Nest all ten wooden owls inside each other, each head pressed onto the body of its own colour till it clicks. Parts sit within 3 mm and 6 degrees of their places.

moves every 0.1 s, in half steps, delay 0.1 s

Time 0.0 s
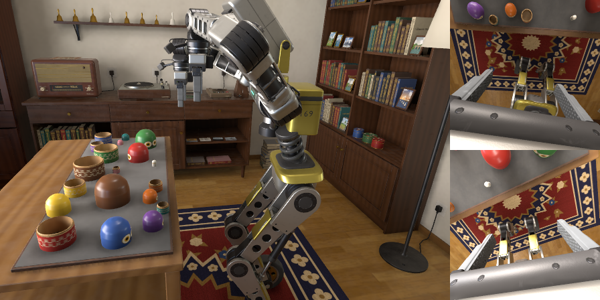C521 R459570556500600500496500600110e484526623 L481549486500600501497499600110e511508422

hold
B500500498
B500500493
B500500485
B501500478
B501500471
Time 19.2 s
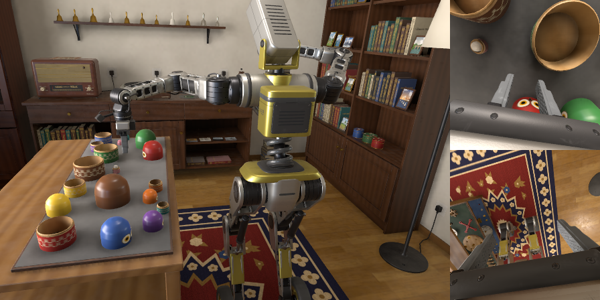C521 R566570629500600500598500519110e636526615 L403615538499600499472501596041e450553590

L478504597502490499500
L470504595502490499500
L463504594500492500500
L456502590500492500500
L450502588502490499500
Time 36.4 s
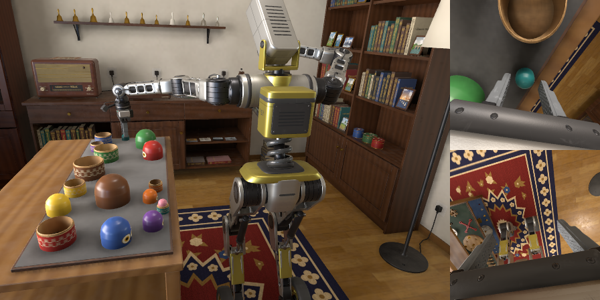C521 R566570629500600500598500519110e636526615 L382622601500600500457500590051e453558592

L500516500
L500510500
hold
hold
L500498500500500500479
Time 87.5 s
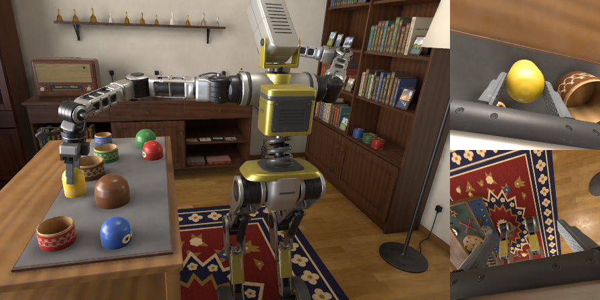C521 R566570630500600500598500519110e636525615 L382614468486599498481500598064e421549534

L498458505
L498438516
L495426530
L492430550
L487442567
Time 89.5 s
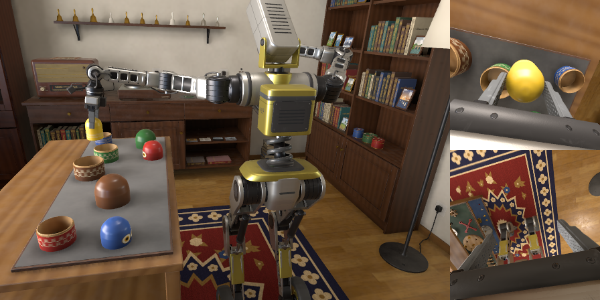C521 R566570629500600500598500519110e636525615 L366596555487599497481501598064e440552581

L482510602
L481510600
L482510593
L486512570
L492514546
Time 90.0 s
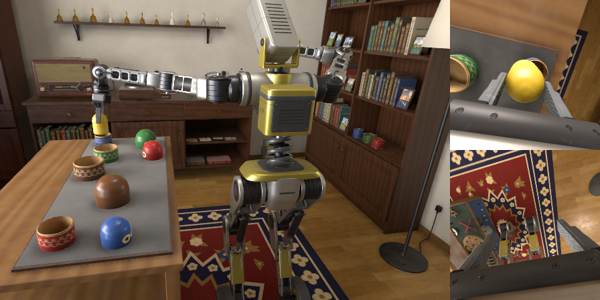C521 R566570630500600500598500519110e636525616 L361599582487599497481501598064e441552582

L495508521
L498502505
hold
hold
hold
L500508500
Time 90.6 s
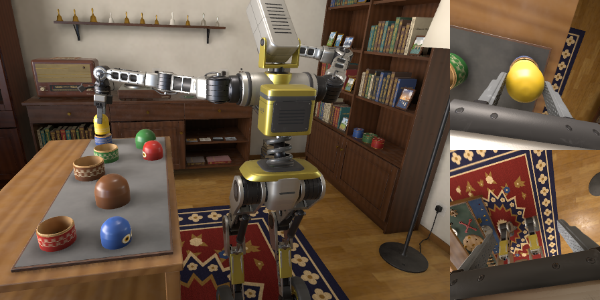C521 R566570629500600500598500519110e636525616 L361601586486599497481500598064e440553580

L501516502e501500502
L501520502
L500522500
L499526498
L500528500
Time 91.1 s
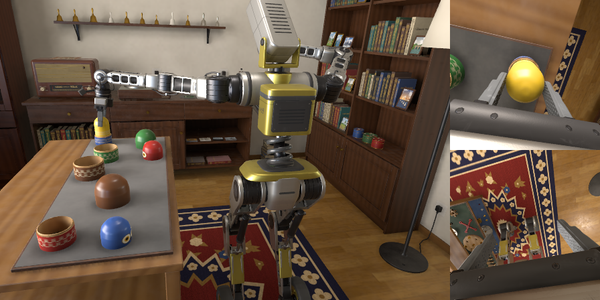C521 R566570629500600500598500519110e636525616 L361605586486599497481500598064e440554581

L500526500
L500524500
L500520500
L500514500
L500508500
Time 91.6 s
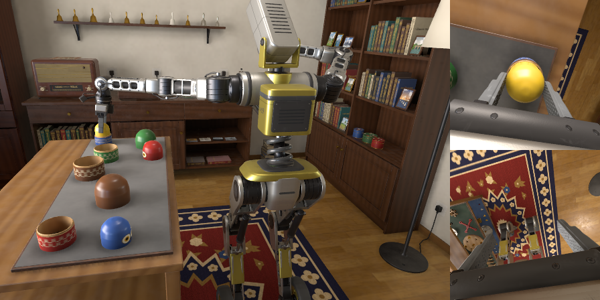C521 R566570629500600500598500519110e636525616 L361612586486599497481500598064e440558580

hold
hold
L500502500500500500511
hold
hold
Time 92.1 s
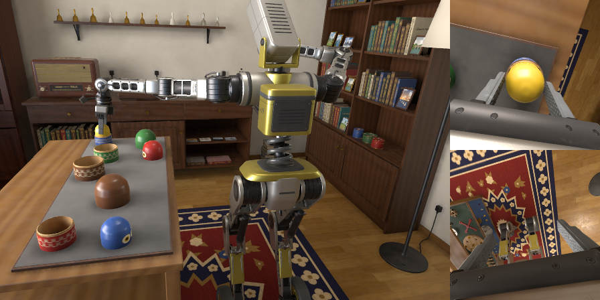C521 R566570629500600500598500519110e636525616 L361613586486599497481500598075e440558580

hold
L501478497500500500514
L506454493
L518436476
L530430456
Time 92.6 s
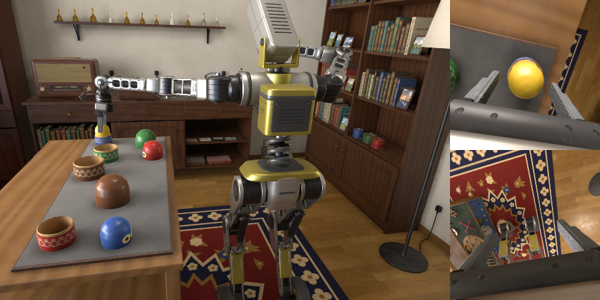C521 R566570629500600500598500519110e636525616 L361608586486599497481500598089e441556581

L542442437499500503500e539476539
L552460420
L560478410
L558492407498500501500
L557502403
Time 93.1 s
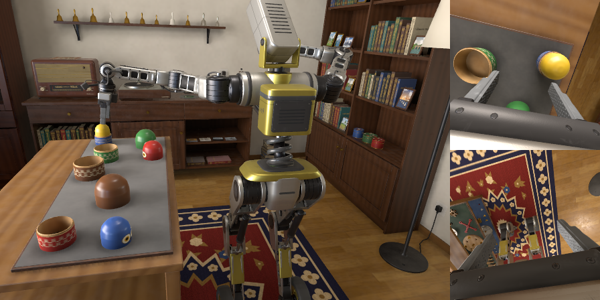C521 R566570630500600500598500519110e636525616 L373595567484599498481499598089e450552590

L557506403498500501500
L555508404
L554508402498500501500
L551506401
L551506401498498501500e472498477
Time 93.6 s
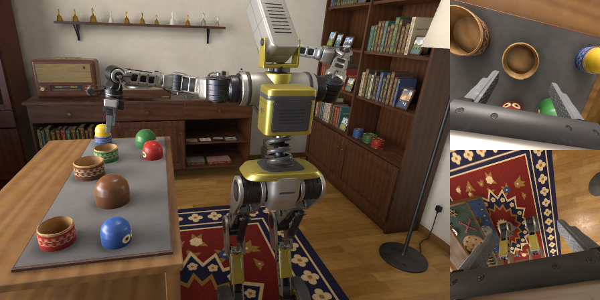C521 R566570630500600500598500519110e636525616 L388596541482598497482499598089e451555591

L550508401
L548506402499500503500
L547506400
L545506401498500501500
L543506400498500501500
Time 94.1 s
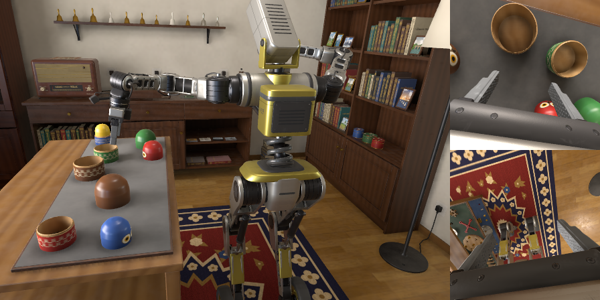C521 R566570630500600500598500519110e636526615 L402597514480598497482499598089e441554581

L542506398499500503500
L542506398
L540504399
L537504397499500503500
L537506397
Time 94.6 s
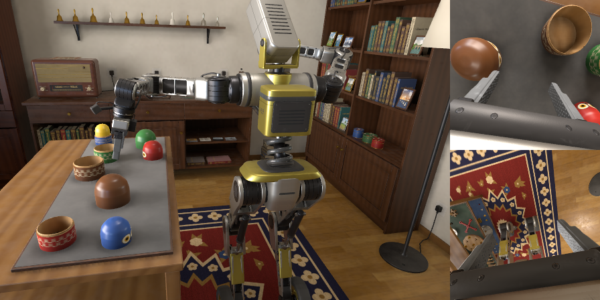C521 R566570629500600500598500519110e636526615 L414599485479598496482500598089e427552559

L536506398499498503500
L533506397
L532506395499500503500
L532504395
L530504396497500503500
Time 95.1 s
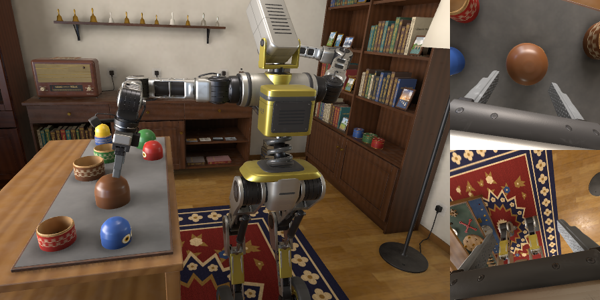C521 R566570630500600500598500519110e636526615 L423600456476597496482499598089e421551529

L528506395
L525506394
L525506394499498503500
L522510397e543496406
L519516407497500503500e547498415
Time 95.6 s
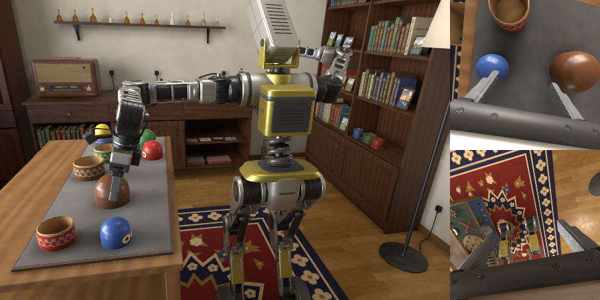C521 R566570629500600500598500519110e636526615 L431602427474597496481499598089e428550500

L513524433e537502441
L506528461
L502516482
hold
L498500501
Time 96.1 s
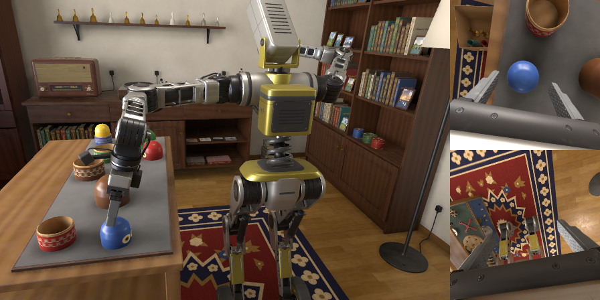C521 R566570629500600500598500519110e636525616 L435607411473596495482500598089e437551485

hold
L498504501
L500518500
L500534500
L500548500
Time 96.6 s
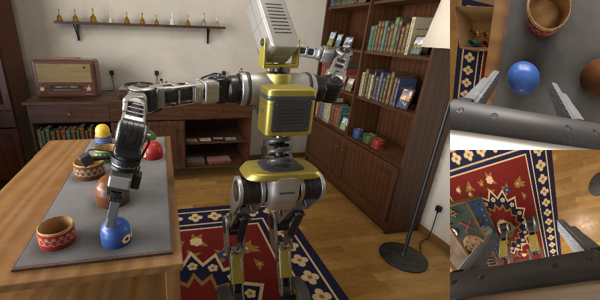C521 R566570630500600500598500519110e636525616 L434609411473596495482500598089e437551485

L501554502
L501550502
L500538500
L500528500
L502518499
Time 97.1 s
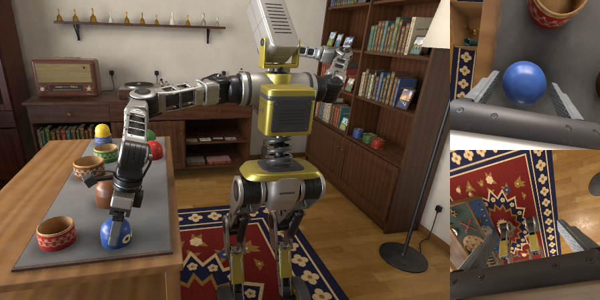C521 R566570629500600500598500519110e636525616 L434622411473596495482500598089e438555484

L500508500
L500502500
L500500500500500500473
hold
hold
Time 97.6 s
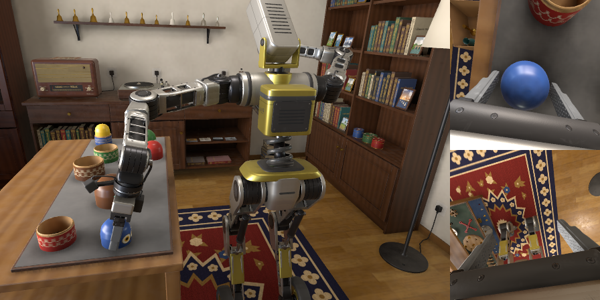C521 R566570629500600500598500519110e636525616 L435625411473596495481500598081e439556484

hold
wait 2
L498480501
L496456506
L494432517
L488418530
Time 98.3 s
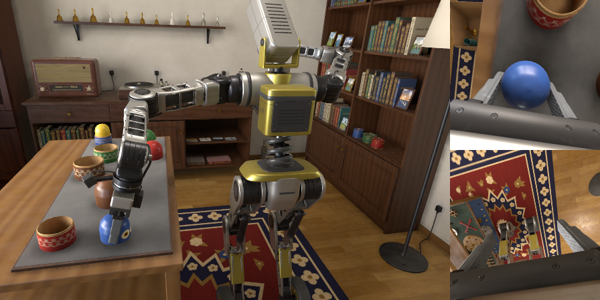C521 R566570629500600500598500519110e636525615 L434620412473596494481501598074e438555485

L478422549
L470434567
L465450582
L462462590
L461476592
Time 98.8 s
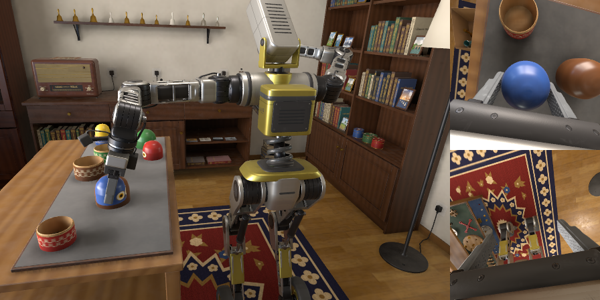C521 R566570629500600500598500519110e636525615 L428601427473596494481501598074e428550501

L460486595
L459492598
L459496598
L459498598e499512597
L459500598
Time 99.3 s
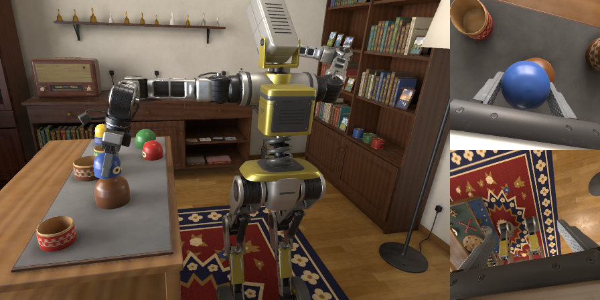C521 R566570629500600500598500519110e636525615 L417596453473596494481501598074e421550528

L460500597
L460498595
L458498596
L458498596
L458498596
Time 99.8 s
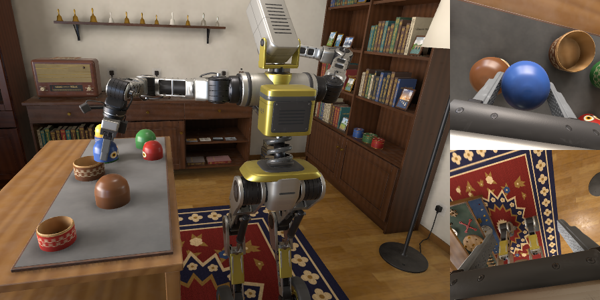C521 R566570629500600500598500519110e636526615 L405596480473596494481501598074e425553555

L458498596
L459500598
L459500598
L460498595e543512556
L460498595
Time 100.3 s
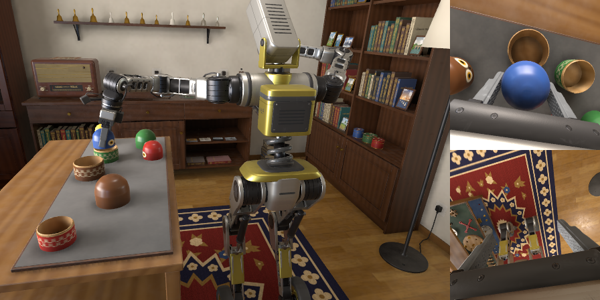C521 R566570629500600500598500519110e636526615 L394596508473596494481501598074e437554576

L458498596
L459498598
L459498598
L458498596
L458498596
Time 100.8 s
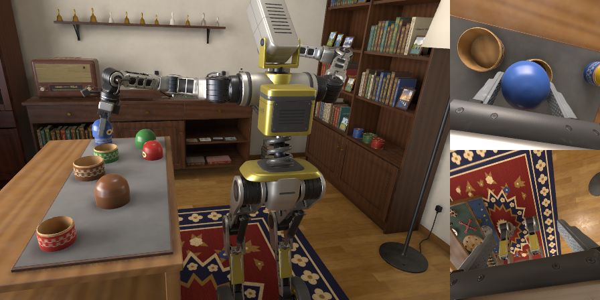C521 R566570629500600500598500519110e636525615 L382595534474596494481501598074e447556588

L459498598
L460498597
L460498595
L458498596
L458500596
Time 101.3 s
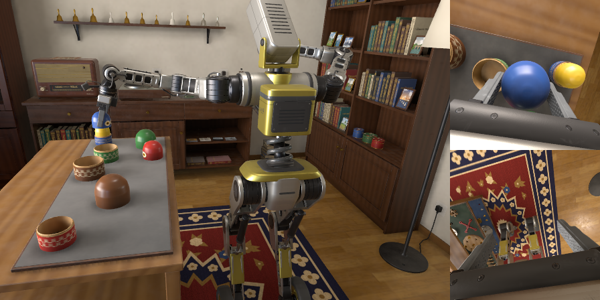C521 R566570629500600500598500519110e636525616 L371595561474596494481501598074e451556591

L459504593
L462510585
L475520561503500501500
L485524534
L492516512
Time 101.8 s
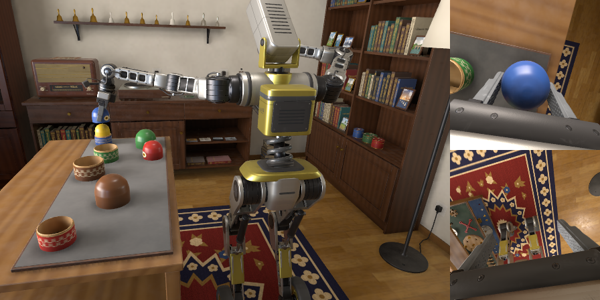C521 R566570630500600500598500519110e636525615 L361597585474596494481501598074e447555588

L496506501
hold
hold
L502522499
L502544499e510518503
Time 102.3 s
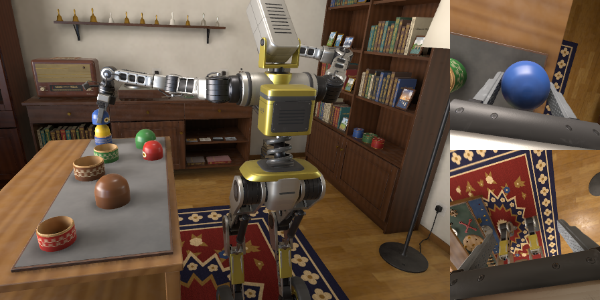C521 R566570629500600500598500519110e636525615 L360600586473596495481500598074e447556587

L502554499
L501552497
L499542498
L500530500
L500522500
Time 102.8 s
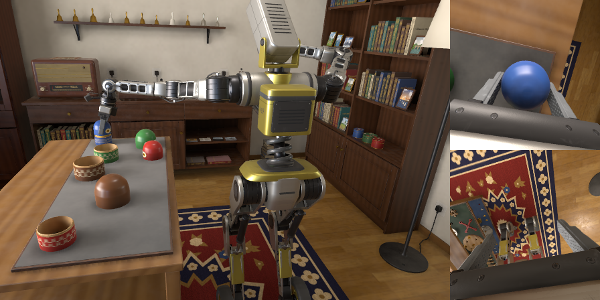C521 R566570629500600500598500519110e636525616 L361613586473596495481500598074e448562587

L501520502
L500520500
L500526500
L501526502
hold
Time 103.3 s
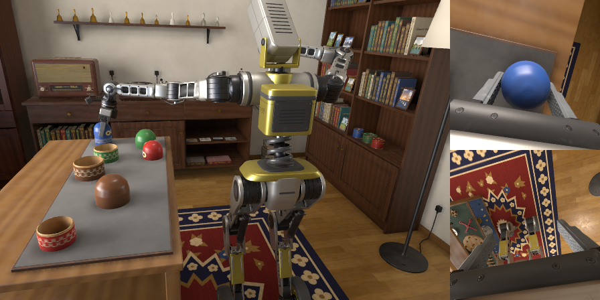C521 R567570629500600500598500519110e636525616 L360615586472596495481500598074e448564586

hold
L502512499
L502498499
L502480499
L502456495
L504436477500498500500
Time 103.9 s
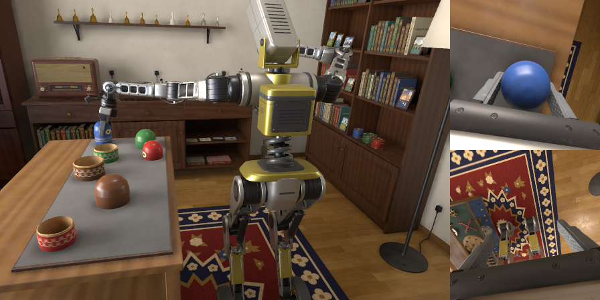C521 R566570630500600500598500519110e636525616 L361613586473596495481500598074e448564587

L509430456500496500500e506462510
L516444431500492500500
L521464410500490500500
L521480400500490500500
L520490396498488501500
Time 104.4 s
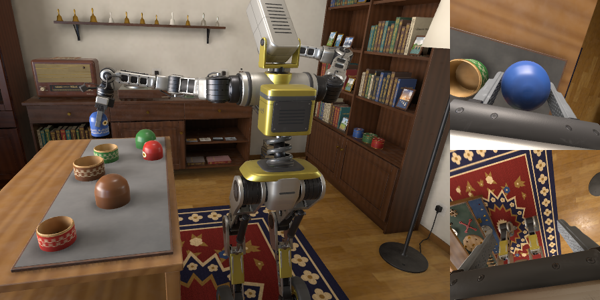C521 R566570630500600500598500519110e636525615 L364598569473596494475499597074e449557589

L521496395497488499500
L521496395499488498500
L521494395500488500500e480494482
L524494396500490500500
L524494396500490500500
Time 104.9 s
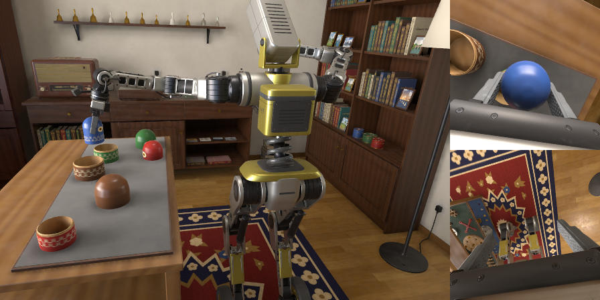C521 R566570629500600500598500519110e636525616 L370597540474596491465500594074e445557585

L521496395500488500500
L521496395497488499500
L522494397497488499500
L522494397500488500500
L522496397500490500500
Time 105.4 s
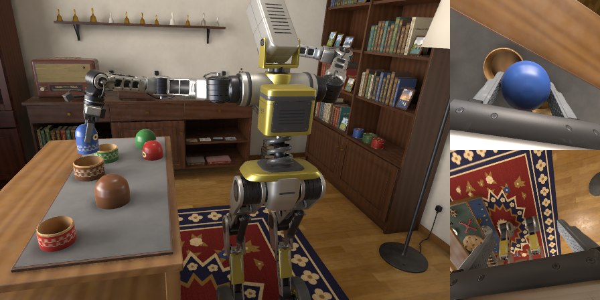C521 R566570630500600500598500519110e636525615 L376596511476596488455500589074e435556575

L522496397500490500500
L522494397500488500500
L522494397498488501500
L522494397498490501500
L522494397500490500500
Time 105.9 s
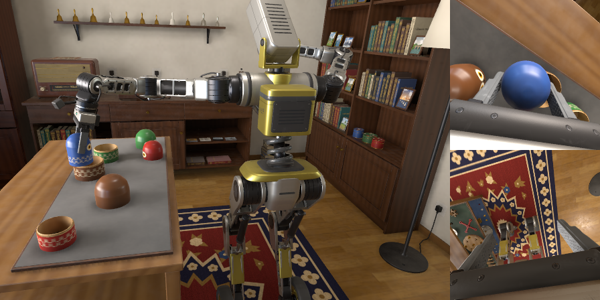C521 R566570629500600500598500519110e636525615 L383594482477596485446500584074e426554557

L522494397500488500500
L522494397498488501500
L522494397498490501500
L522494397500490500500
L522494397501488502500
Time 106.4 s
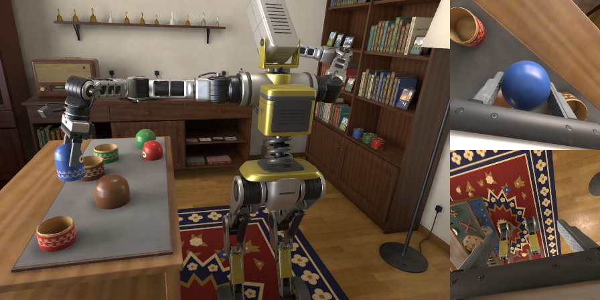C521 R566570630500600500598500519110e636525615 L389593453479596483438500578074e421552533

L522494397499488503500
L522494397498488501500
L522498397500490500500
L520504398498490501500
L521516404498490501500
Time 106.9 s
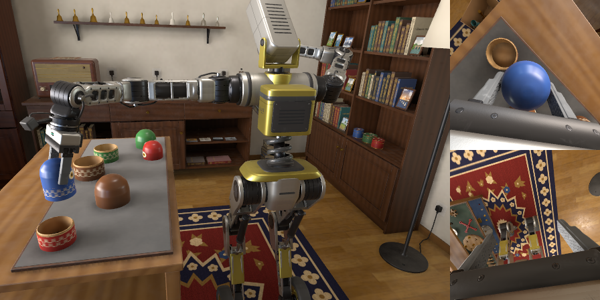C521 R566570629500600500598500519110e636526615 L395592424481596481429500571074e426549506

L518528418498490501500
L511536444
L504536473
L499522492
L498506501500498500500
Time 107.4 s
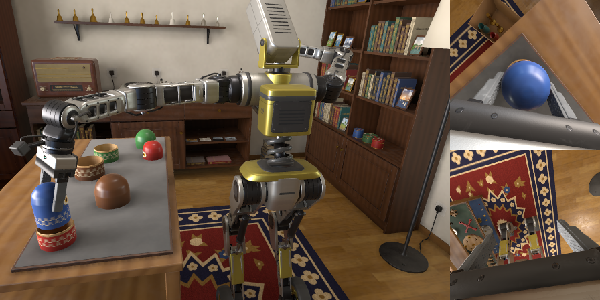C521 R566570629500600500598500519110e636525615 L398601408482596479426500567074e437550486

hold
L500498500
hold
hold
hold
L503504501499500503500
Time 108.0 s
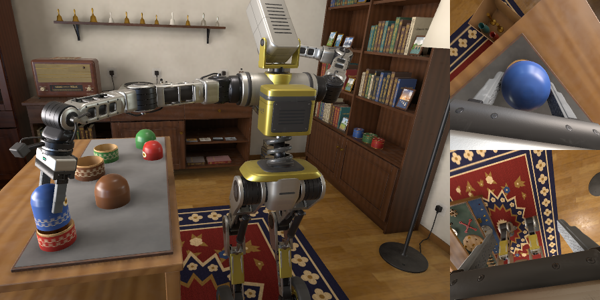C521 R566570629500600500598500519110e636525615 L398601408482596479425500566074e437550486

L504508500497500503500
L503514501
L501518502
L500520500
L500524500
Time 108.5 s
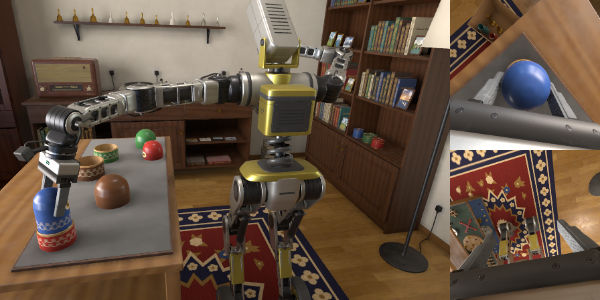C521 R566570629500600500598500519110e636525615 L399604408481596478425500566074e435551488

L502526499
L502526499
L500522500
L500520500
L500516500
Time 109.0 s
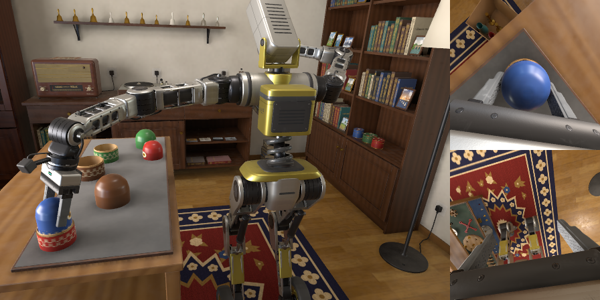C521 R566570629500600500598500519110e636525615 L399611408481596478425500566074e436554488

L500512500
hold
L501502502
hold
L498500501501500502500
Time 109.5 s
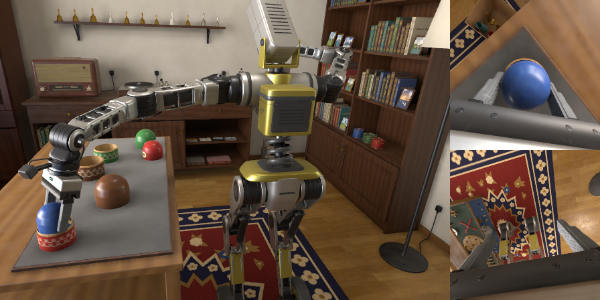C521 R566570629500600500598500519110e636525615 L399614408481596478425500566074e436555488

hold
hold
L500500500500500500511
hold
hold
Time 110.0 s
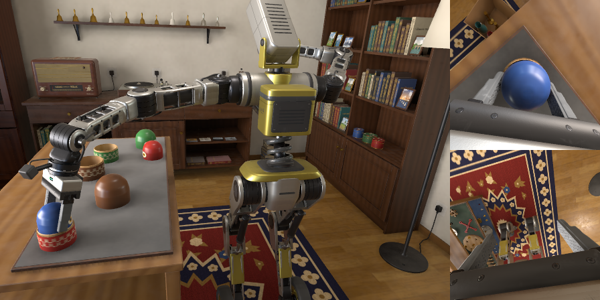C521 R566570629500600500598500519110e636525615 L399614408480596478425500566079e436555487

hold
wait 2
L501478502500500500514
L502454510
L506436532
L510430554
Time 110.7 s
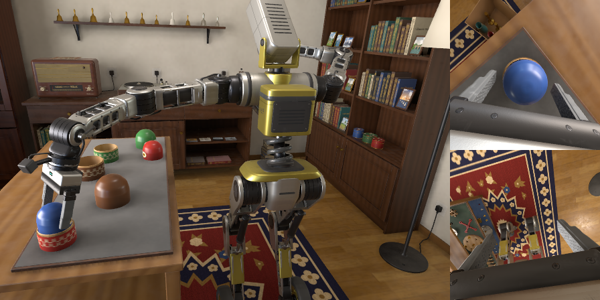C521 R566570629500600500598500519110e636525615 L399609409480596478425499566099e434553489

L515444578
L520464595
L521482603501500497500
L520496608
L520504608
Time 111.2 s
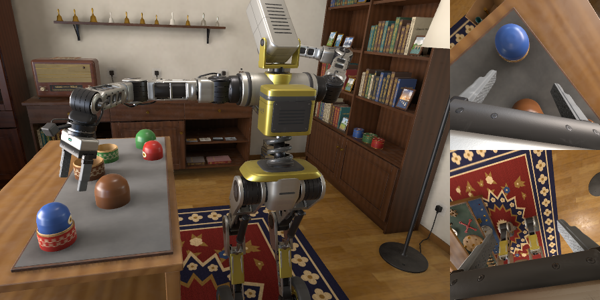C521 R566570630500600500598500519110e636525615 L403596431480595478425500566099e423550515

Re498500501 L522508607e494506605
L522510607
L523510609
L521510610
L520510608
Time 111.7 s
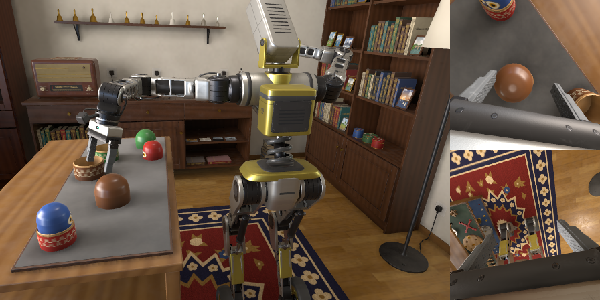C521 R566570629500600500598500519110e636525616 L409597461480595478425500566099e423551545

L522510607503500497500
L522508607
L520508608
L520508608
L522508607
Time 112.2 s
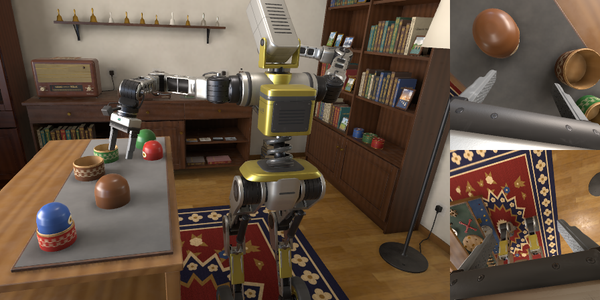C521 R566570629500600500598500519110e636525616 L415600490481596479425500566099e435552574

L522508607
L520508608
L520508606e609514569
L522508605
L522508605
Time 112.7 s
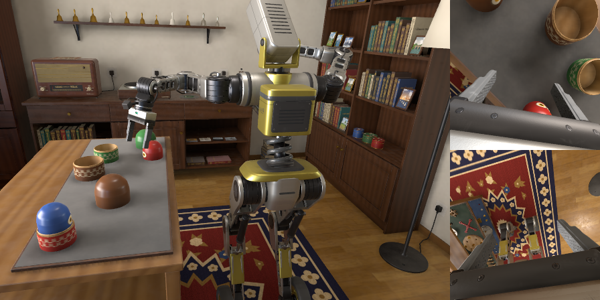C521 R566570630500600500598500519110e636525616 L421602520481596479425500566099e462554597

L519508604
L518508596
L514512574
L508514548
L503510525
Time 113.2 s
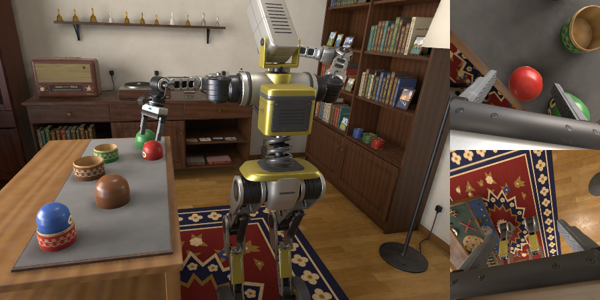C521 R566570630500600500598500519110e636525616 L426604546481596479425500566099e491557606

hold
hold
hold
hold
L501518502
L503538501
